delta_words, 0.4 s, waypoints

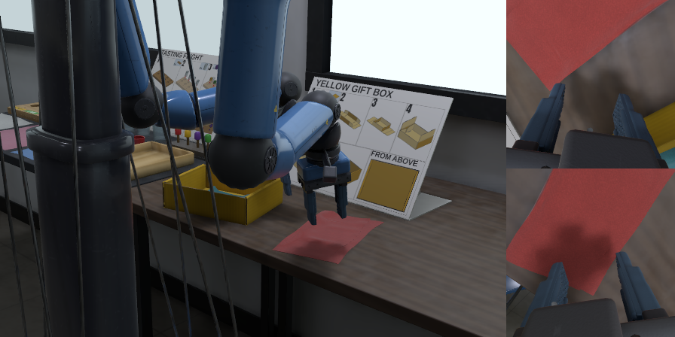R 151 476 1267, 12 98 15, 96 -15 23, 52. L 111 475 1438, 18 98 -8, -96 16 -22, 53. Base. Camera 553, 0 29 96, 100 -1 0

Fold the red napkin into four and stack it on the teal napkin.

R right 28 down 1 away 18 tipnear 1 ccw 18 tipleft 3 open 7 L left 9 down 2 near 28 tipnear 3 ccw 18 tipleft 3 open 7 B500500500
